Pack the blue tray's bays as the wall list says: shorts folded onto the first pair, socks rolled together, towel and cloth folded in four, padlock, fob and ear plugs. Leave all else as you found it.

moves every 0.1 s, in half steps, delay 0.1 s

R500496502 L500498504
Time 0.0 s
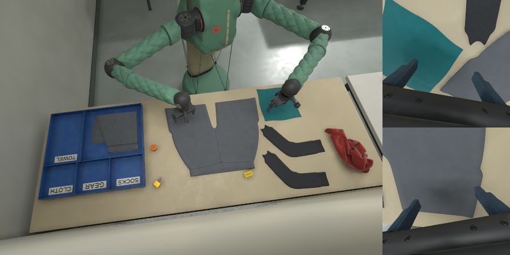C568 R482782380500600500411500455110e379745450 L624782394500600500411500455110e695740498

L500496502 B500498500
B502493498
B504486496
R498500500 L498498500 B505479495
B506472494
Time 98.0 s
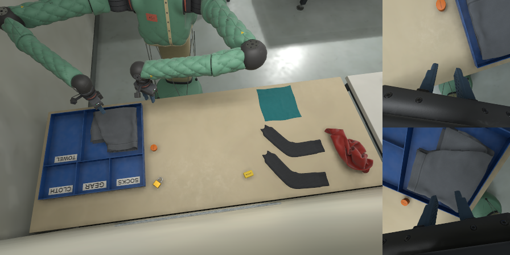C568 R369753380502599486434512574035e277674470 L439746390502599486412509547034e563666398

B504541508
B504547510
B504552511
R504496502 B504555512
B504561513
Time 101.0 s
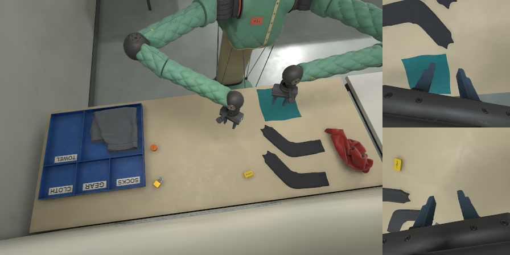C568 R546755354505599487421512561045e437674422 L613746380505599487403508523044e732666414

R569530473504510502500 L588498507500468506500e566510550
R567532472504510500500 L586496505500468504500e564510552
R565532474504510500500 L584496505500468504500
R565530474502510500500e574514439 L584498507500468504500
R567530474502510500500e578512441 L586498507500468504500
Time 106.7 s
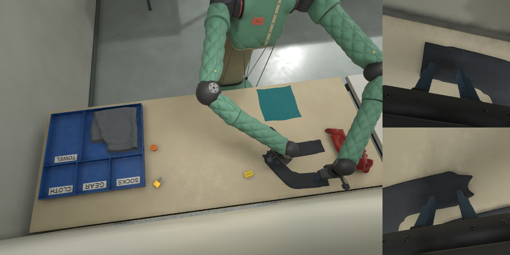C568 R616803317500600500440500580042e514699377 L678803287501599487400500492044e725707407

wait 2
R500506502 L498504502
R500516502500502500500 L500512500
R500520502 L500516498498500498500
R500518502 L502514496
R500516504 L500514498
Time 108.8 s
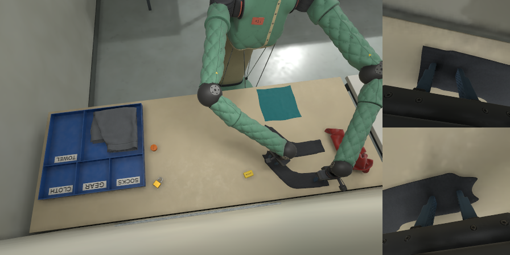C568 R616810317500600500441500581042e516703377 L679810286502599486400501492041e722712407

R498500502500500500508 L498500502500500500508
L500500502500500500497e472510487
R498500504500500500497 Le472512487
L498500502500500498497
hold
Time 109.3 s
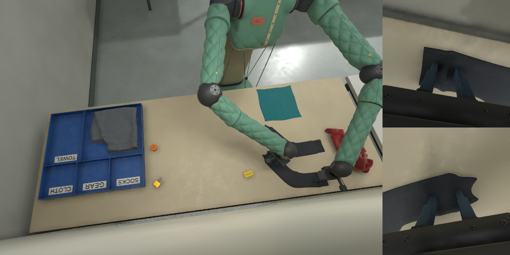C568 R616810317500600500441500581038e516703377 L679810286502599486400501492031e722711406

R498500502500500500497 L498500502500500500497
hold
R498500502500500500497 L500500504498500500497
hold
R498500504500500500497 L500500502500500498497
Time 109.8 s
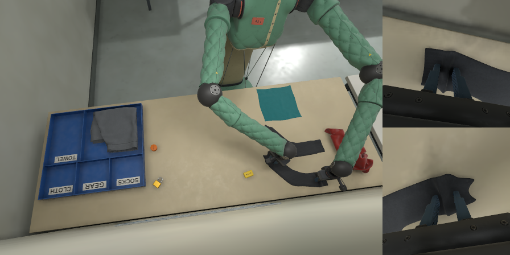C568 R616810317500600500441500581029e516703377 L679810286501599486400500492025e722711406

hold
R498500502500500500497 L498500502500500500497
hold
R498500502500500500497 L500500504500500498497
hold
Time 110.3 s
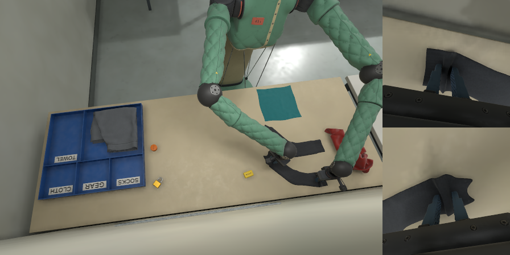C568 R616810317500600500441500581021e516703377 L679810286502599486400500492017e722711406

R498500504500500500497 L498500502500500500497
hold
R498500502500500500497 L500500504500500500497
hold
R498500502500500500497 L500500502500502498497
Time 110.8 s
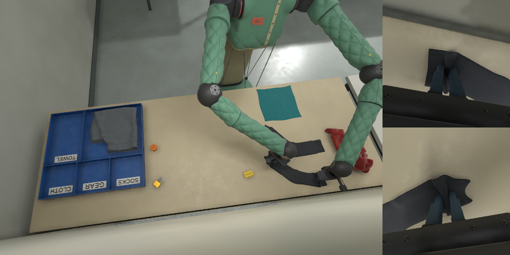C568 R617810317500600500441501581015e515703377 L679810286501599486400500492012e722711406

hold
R498500504500500500497 L498500502498500500497
hold
R498500502500500502497
hold
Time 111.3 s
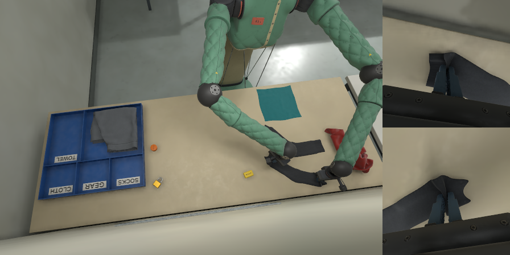C568 R617810317500600499441501581004e515703377 L679810286501599486400500492004e722711406

hold
hold
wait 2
R500482504 L496482508
R504464504 L494464512
R508448504 L493446520
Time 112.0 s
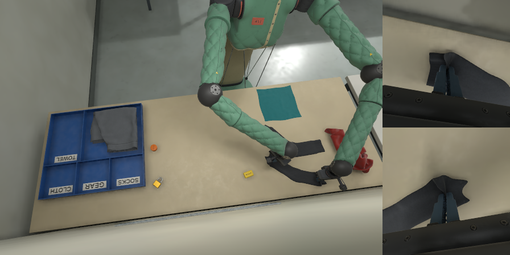C568 R617808317500600500441500581004e516703377 L678808287501599486400500493004e723710407

R512442508 L491440530e506474500
R513454514 L491450538502498500500e508480504
R511472520500496500500 L494470546504496500500e508498504
R509486534500494500500 L498486558506496500500e518504513
R508490552500494500500 L502490564506496502500e525500517
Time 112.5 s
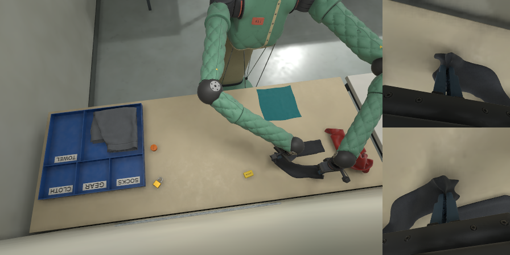C568 R620797321500600499440500580004e515696377 L677797297502599487400501491004e731702411

R504492566500494500500 L505490572506494502500e527502517
R503492572500492498500 L505490576506494502500e529500521
R501494572 L505496576506496500500
R502498566502496500500 L505500572504496500500
R502508564 L503506570
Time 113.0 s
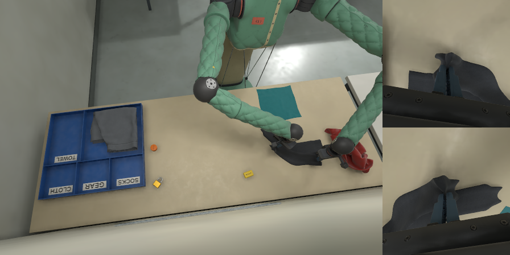C568 R622796338500600499435501576004e511693377 L678796316502600492401500486004e744698420

R502514562 L504512568e525510523
R502520560 L504520566e519510517
R502524556 L502524560e512516512
R500528546e512522498 L500528548502500500500e508522510
R499528532 L497526536e500524502
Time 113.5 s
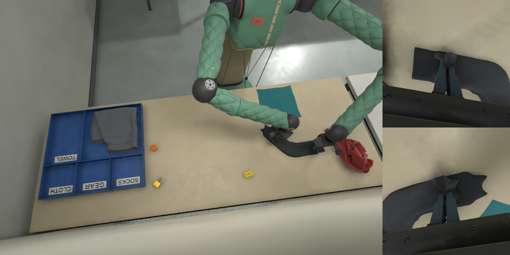C568 R623802354500600500435500576004e509695378 L680802333501600492401500485004e754698428

R499524522 L499524524e496522498
R499522516 L499522516e494520496
R498510508 L498510508e490514490
hold
hold
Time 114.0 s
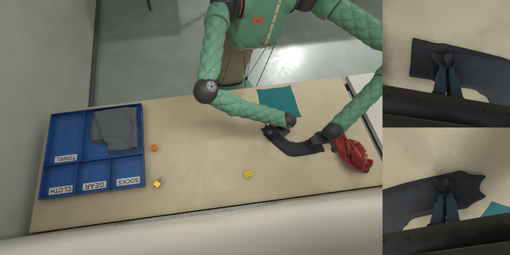C568 R623808359500600500435500576004e510698378 L680808338501600493401500485004e755701430

hold
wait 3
L500498502
hold
hold
hold
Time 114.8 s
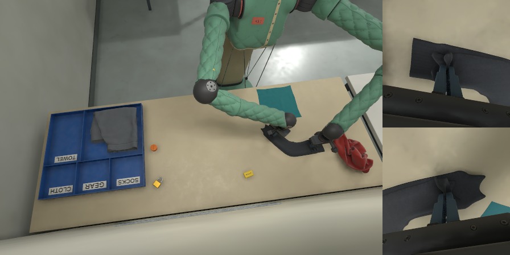C568 R623807359500600500435500576004e510698378 L680808338501600493401500485004e755701431

R498504502 L498504502
R498510502 L498508502
R498508502 L498506502
hold
R498500502
hold
R496500504500500500540 L502500502500500500540
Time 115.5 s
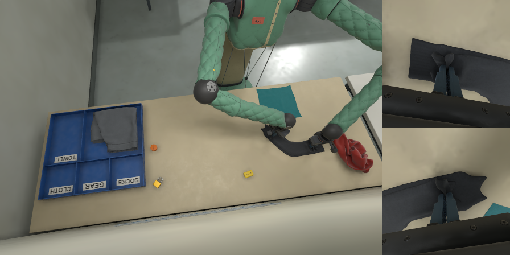C568 R623809359500600500435500576004e511699378 L680809338501600493401500485004e755702430

R487500516 L518500505
R477500527 L532500507
R481498521 L522498505
R490498508
hold
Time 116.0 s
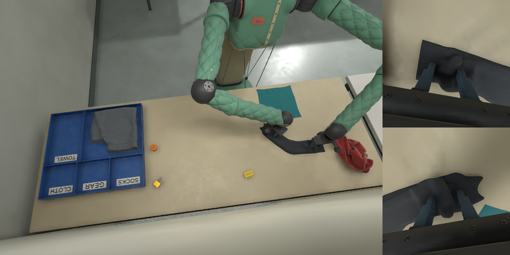C568 R620809362500600500435500576044e507698378 L685809338501600493401500486044e758702433

hold
hold
hold
R498476502 L500476502
R498454502 L500454502e496486494
R498444504 L498442502e498478496
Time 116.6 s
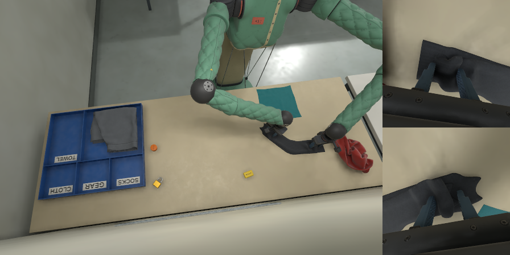C568 R620808362500600500435500576044e507698378 L685808339501600493401500485044e758702433

R498450504 L496446502e496482494
R498468502 L496468502
R498488500
hold
hold
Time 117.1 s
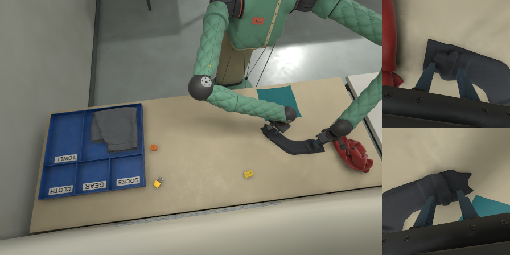C568 R620798363500600500435500576044e505692379 L685798339501600493401500485044e759696434

R484482503498500498506 L490490504500504500520
R468464503 L480480509502510500500
R450448502496500494500 L466470511502514498500
R440438502496500492500 L456468514502516498500
R436434502496500492500e431470527 L449470516504518500500
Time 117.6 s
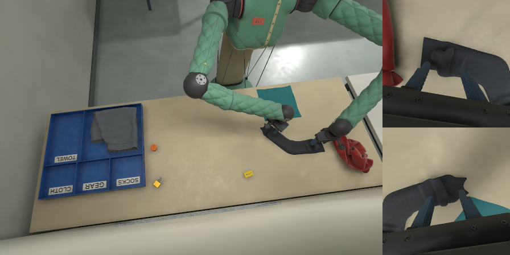C568 R614792362502600498435503576050e497688381 L681795339501600494400500492064e758695433

R440436502496500494500e433468528 L449478516504520500500
R444442500496500492500e433480530 L449488518502522500500e471500471
R448446498496500488500 L445494522502526500500
R450448498493500484500 L437496524502528500500
R450452502491500484500 L431500529502530498500
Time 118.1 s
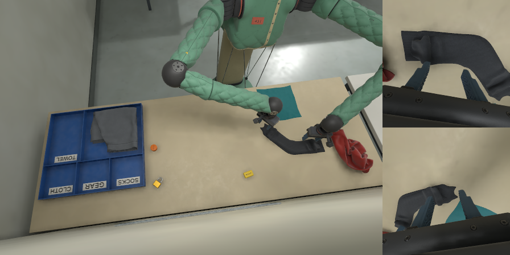C568 R598775362511599494435512575050e475680391 L667790344500600496401501513064e754693429

R452454502491500484500 L425498531502532498500e459504459
R454456500491500482500 L425498531502532500500e457504462
R456456500491500482500 L423498533502530500500e457508462
R456454500491500482500 L423500535502530500500e455510462
R456450498489500482500 L425502535502532500500e453510462
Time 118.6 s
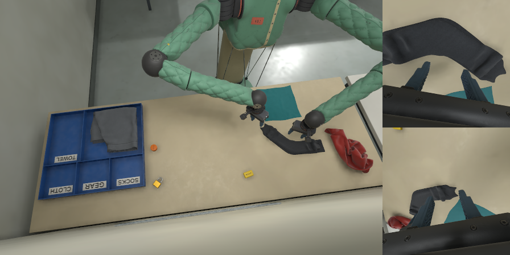C568 R585763362527595485438529573050e453680405 L647791352501600498409501541064e745692421

R458448498489500482500 L427502533502532500500
R458446496489500480500e444506556 L433506528502530500500
R458440494489500476500e442510562 L437514526502528502500
R462438493489500476500e444514562 L445524524500522502500
R468446497489500480500e458510552 L457532522500518500500
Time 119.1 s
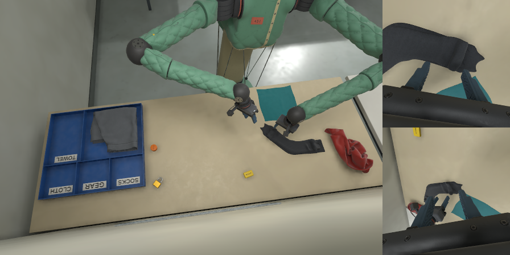C568 R573749360544586476446547570050e434681423 L627793360500600500425500566064e734694412

R478458497491500484500 L471528515500514500500
R484466497494500488500 L480520511500510500500
R494482500496500494500 L490510506
hold
hold
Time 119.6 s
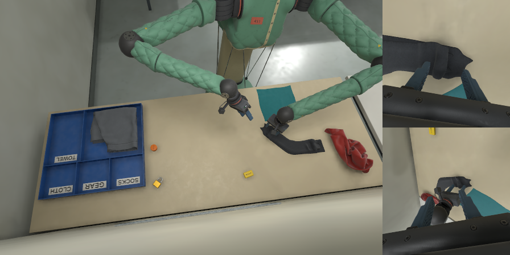C568 R566739359555578470453559566050e425683435 L619800363501600500433501574064e728698408

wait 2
L502496502
R504496504 L504496502
R506496504
L504496504
hold
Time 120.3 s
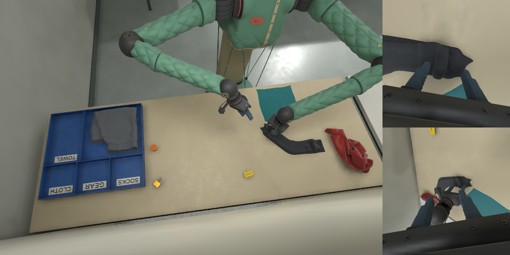C568 R567739359555578470453559566050e426683435 L619800363500600500433501574064e728698408

hold
L502510502
L504524504498500500500
L504530506498500498500
L506530506498500498500
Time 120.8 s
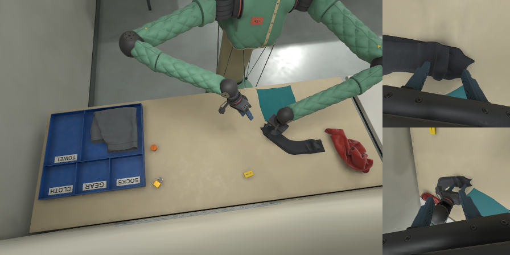C568 R567739359555578470453559566050e426683435 L620803363501600499433501574064e728700409

L506528504
L504526504498500500500e488518494
L502514504
hold
hold
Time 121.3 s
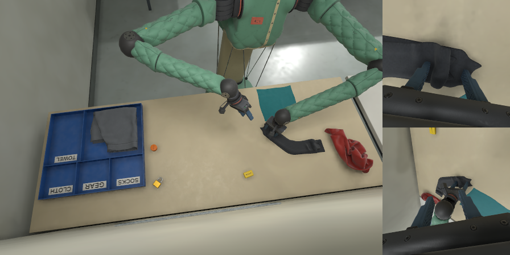C568 R567739359555578470453559566050e426683435 L620810364502600498433503574064e727703408

hold
L502500502500500500497
L502500502500500500496
hold
L502500502500500500497
hold
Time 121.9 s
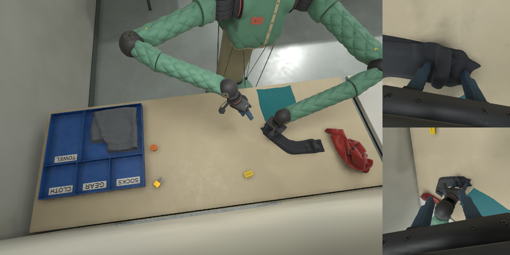C568 R567739359555578470453559566050e426683435 L620810364502600497433503574058e727703408

L502500504500500500497
hold
L500500502500500500497
hold
L502500504500500500497
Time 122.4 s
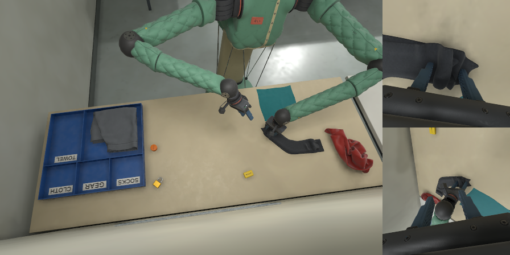C568 R567739359555578470453559566050e426683435 L620810364502600497433503574052e727703408

hold
L502500504500500500497
hold
L502500502500500500497
hold
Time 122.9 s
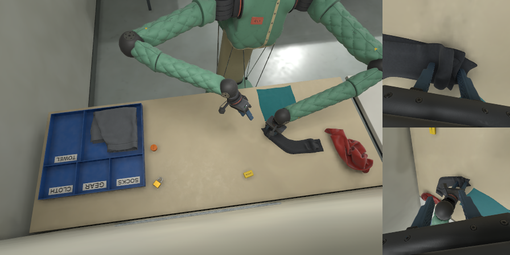C568 R567739359555578470453559566050e426683435 L620810364502600497433504574043e727703408

L500500502502500500497
hold
L502500504500500500497
L502500504
L500500504500500502497
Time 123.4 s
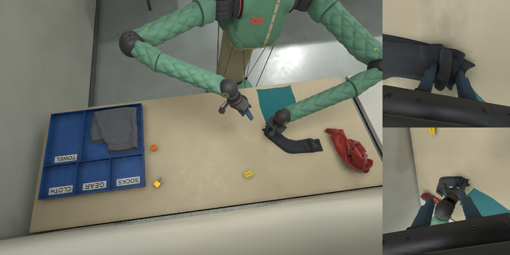C568 R567739359555578470453559566050e426683434 L621810364502600497433504574038e727703408

hold
L502500504500500500497
hold
L502500502500500500497
hold
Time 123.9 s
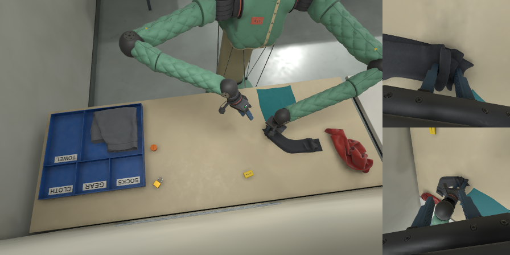C568 R567739359555578470453559566050e426683435 L620810364502600497433504574029e727703408

L502500504502500500497
hold
L500500502500500500497
hold
L500500504500500502497
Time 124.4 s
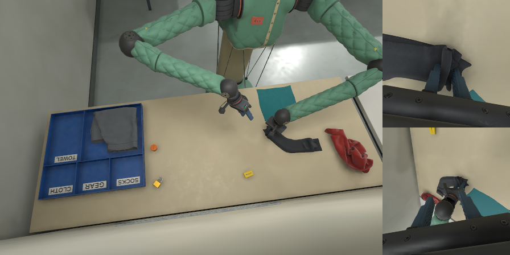C568 R567739359555578470453559566050e426683435 L620810364502600497433504574023e727703408

hold
L502500504500500500497
hold
L502502502500500500497
hold
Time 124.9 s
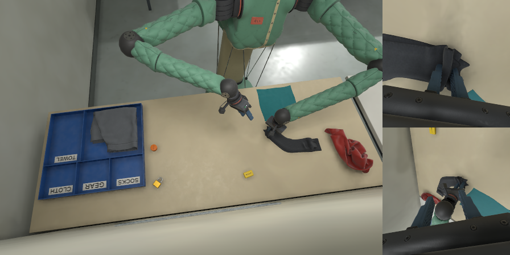C568 R567739359555578470453559566050e426683435 L620810364502600497433504574015e727703408

L500500504502500500497
hold
L502502504500500500497
hold
hold
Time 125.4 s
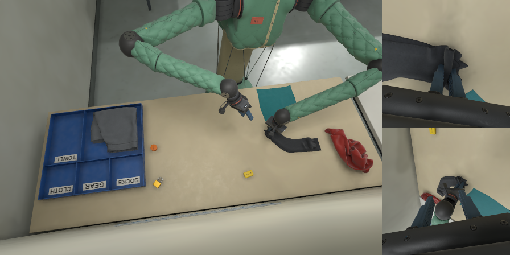C568 R567739359555578470453559566050e426683434 L621810364502600497433504574011e727703408

hold
hold
L500500502500500502494
L500500502500500502494
L502502504
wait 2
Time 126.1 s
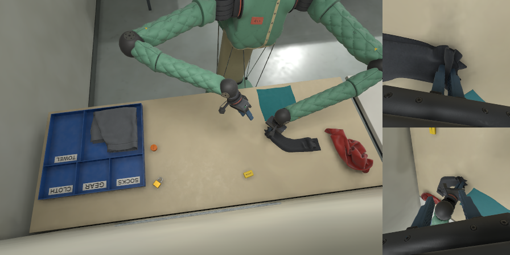C568 R567739359555578470453559566050e426683434 L620810364502600497433503574008e727703408

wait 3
R502496504502500500500
R504496506504502498500
R508496508506504496500
R508498512510504494500
R511498514512506492500
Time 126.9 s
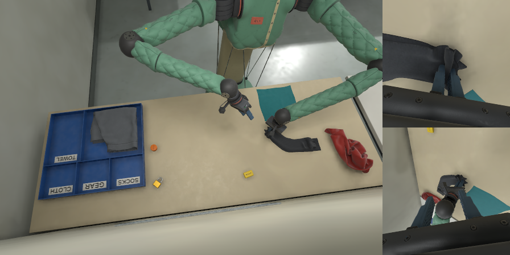C568 R568739360557578472455557569050e426683434 L620810364502600497433503574008e727703408

R513496516514508491500
R515496519518508489500
R517496521522510487500
R519496521526512487500
R521492523527512485500
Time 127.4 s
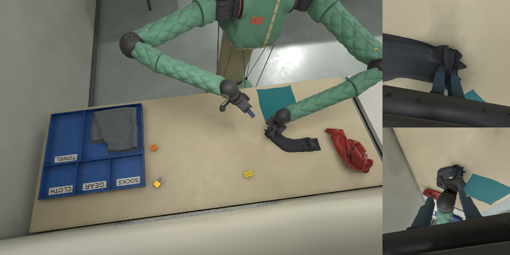C568 R571739364562575480467549581050e426684434 L620810364502600497433503574008e727703408

R521490525529514485500
R521488525531516483500
R523488527535516483500e510506488
R525484527537516483500
R527480527541518480500
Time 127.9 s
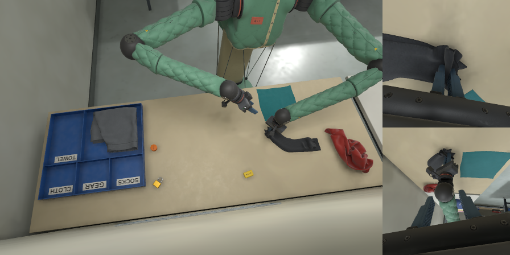C568 R576736370572569493486524596050e426686434 L620810364502600497433504574008e727703408

R527478529545520480500
R527476527547520480500
R527472525551520480500
R525468523553520480500e508512490
R527464521557522480500
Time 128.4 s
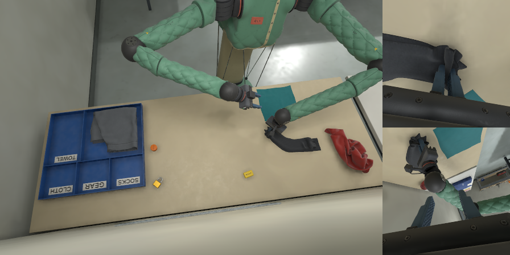C568 R583730377584554507506479598050e426689433 L620810364502600497433503574008e727703408

R525462517557520480500
R524460513561520480500
R522458509563520482500
R520456507567520482500e506516490
R518454501569520479500e508516490
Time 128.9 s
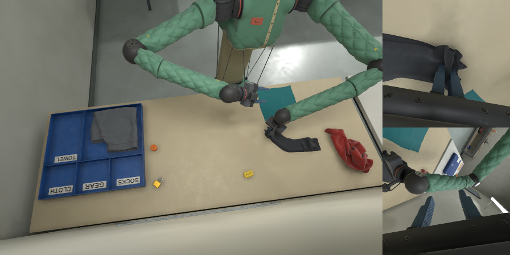C568 R589720380594532514515427566050e427692432 L620810364502600497433503574008e727704408

R516456495571518481500
R514456491573518481500
R509454486575516481500
R507456482579514481500e506522492
R505460478577512481500e508516490
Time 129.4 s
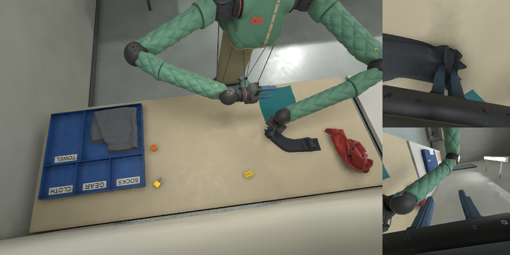C568 R592708377599505511505400500050e427696432 L620810364502600497433503574008e727703408

R503462474579512481500
R501466470579510481500
R499470466581508479500
R497474462583506479500e510522490
R495480462583506479500e508514492
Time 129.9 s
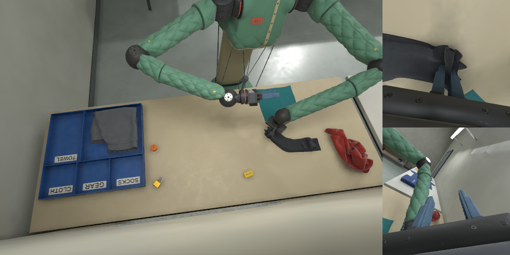C568 R592700368599483496486430430050e428701431 L620810364502600497433503574008e727703408

R493486460583504479500
R491490460581502477500
R489494460581502475500
R489502462579500475500e510518492
R489506460581498475500
